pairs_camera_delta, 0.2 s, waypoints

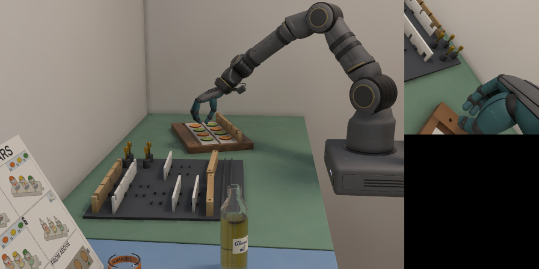R 4 -45 1846, -12 96 24, -98 -8 -18, 10, tips 13 29 103, 18 50 104, 4 54 104. Base. Camera 1370, -1 -97 -25

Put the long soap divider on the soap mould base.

position x=-35 y=+17 z=-65 rotation rx=+0.1 ry=+1.5 rz=+2.0 grip=+6 thumb thumb_x=+0 thumb_y=-5 thumb_z=+2 index index_x=+0 index_y=+3 index_z=+1 middle middle_x=+0 middle_y=-1 middle_z=+0
